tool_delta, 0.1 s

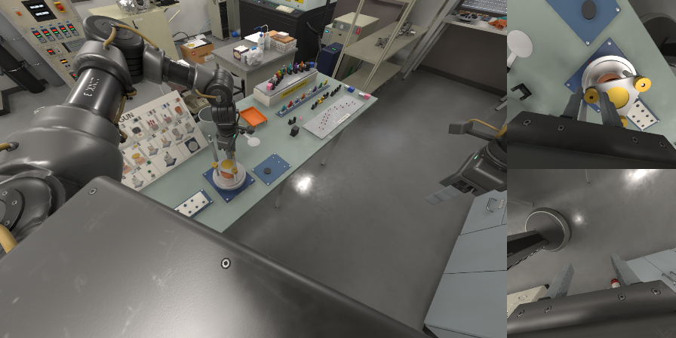R 459 371 191, 0 100 0, 80 0 60, 69. L -94 554 464, 0 100 0, -27 1 -96, 32. Base. Camera 1553, 0 82 57, 100 0 0

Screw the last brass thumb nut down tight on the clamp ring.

R500500500 L500500500500500445500 B500500500
